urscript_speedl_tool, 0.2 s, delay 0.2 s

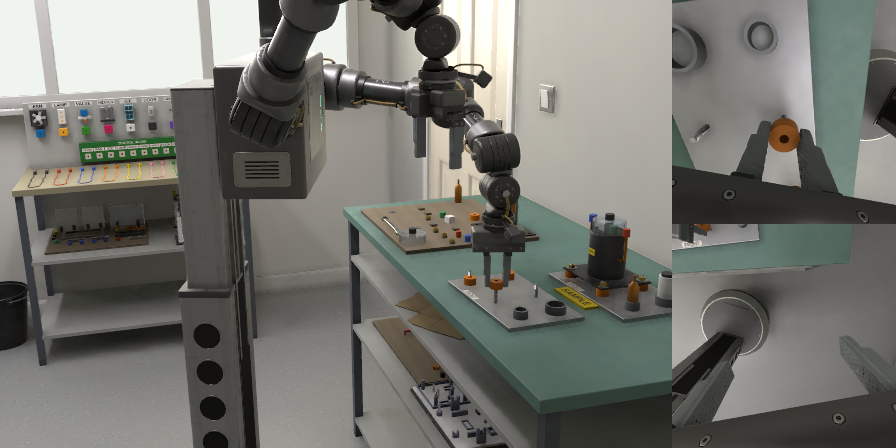R 172 274 1366, 0 100 0, 40 0 -91, 110. L 334 603 1606, 0 100 0, -100 0 7, 28. Base. Camera 666, -1 28 96, 100 3 0

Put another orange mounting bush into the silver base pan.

speedl(in_tool([0.000, 0.000, 0.000, 0.00, 0.00, 0.00]), a=5) # right
rq_move(0) # right
speedl(in_tool([0.000, -0.002, 0.025, 0.00, 0.00, 0.00]), a=5) # left
rq_move(197) # left
set_base([0.000, 0.000, 0.00])
